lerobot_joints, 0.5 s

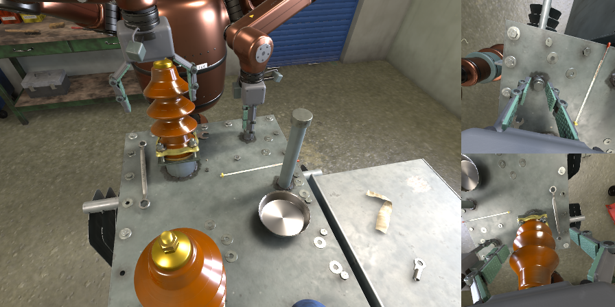R joints 114 51 -89 70 -63 98 -138, 576 -119 227, 0 0 -100, 0 -100 0, 138. L joints 110 57 -99 116 110 -71 155, 523 129 40, 0 0 -100, 99 -15 0, 40. Torso joints 531. Camera 1102 -116 594, -65 21 -73, 30 95 1
{"right_j1.pos": 114.1, "right_j2.pos": 50.9, "right_j3.pos": -89.5, "right_j4.pos": 69.8, "right_j5.pos": -62.5, "right_j6.pos": 98.1, "right_j7.pos": -138.1, "right_grip.pos": 100, "left_j1.pos": 110.5, "left_j2.pos": 57.4, "left_j3.pos": -98.8, "left_j4.pos": 115.8, "left_j5.pos": 110.1, "left_j6.pos": -70.7, "left_j7.pos": 154.8, "left_grip.pos": 29, "t1.pos": 531.4}

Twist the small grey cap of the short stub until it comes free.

{"right_j1.pos": 114.1, "right_j2.pos": 50.9, "right_j3.pos": -89.5, "right_j4.pos": 69.8, "right_j5.pos": -62.5, "right_j6.pos": 98.1, "right_j7.pos": -138.1, "right_grip.pos": 100, "left_j1.pos": 105.2, "left_j2.pos": 58.0, "left_j3.pos": -92.3, "left_j4.pos": 115.8, "left_j5.pos": 107.5, "left_j6.pos": -75.2, "left_j7.pos": 89.2, "left_grip.pos": 29, "t1.pos": 531.4}
